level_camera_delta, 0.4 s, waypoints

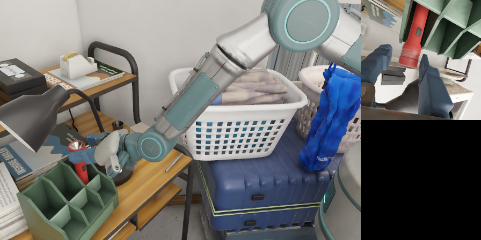R -250 481 563, -88 41 22, -25 0 -97, 63. Camera 685, 3 53 85, 100 -6 0

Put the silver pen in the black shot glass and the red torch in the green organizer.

R563475482
